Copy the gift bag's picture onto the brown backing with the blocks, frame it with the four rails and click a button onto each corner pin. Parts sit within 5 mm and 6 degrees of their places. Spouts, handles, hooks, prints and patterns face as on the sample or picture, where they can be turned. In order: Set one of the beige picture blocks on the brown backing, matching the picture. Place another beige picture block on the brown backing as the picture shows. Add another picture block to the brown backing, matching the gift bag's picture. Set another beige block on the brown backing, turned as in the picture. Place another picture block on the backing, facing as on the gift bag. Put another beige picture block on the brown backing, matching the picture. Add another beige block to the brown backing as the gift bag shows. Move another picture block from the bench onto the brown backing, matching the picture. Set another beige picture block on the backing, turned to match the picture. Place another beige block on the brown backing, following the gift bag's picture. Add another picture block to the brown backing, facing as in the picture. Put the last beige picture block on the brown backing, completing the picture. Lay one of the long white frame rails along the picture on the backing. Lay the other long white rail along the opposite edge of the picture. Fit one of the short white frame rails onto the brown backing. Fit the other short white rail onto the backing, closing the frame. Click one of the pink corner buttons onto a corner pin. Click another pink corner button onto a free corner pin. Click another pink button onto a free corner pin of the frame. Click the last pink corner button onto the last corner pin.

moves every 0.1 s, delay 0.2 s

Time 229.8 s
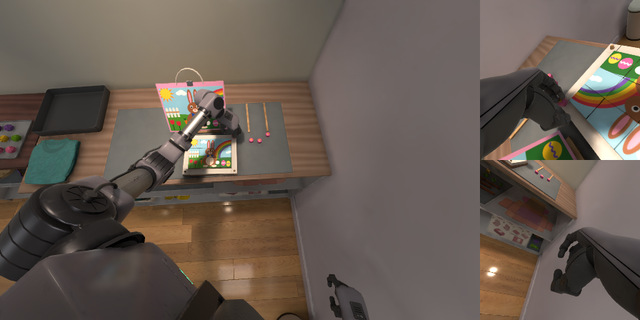C569 R581683201500600501515499599013t516527609i523566609m505544574r489540566l473538559e554605105 L487691359493600502403493523033t515477624i523428626m505429625r489460566l473463559e432639295 E541569

Li500503499
Lm500494502
L500501500
L501495502
L502488504
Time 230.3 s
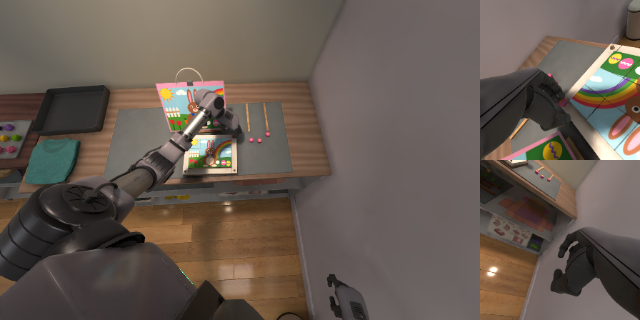C569 R581683201500600501515499599013t516527609i523566609m505544574r489540566l473538559e554605105 L487691359493600502403493523033t515477624i523429625m505430625r489460566l473463559e433639295 E541569

L503483505m500499500
L502483505m500503499
L501490503m500504498
Lm500503499
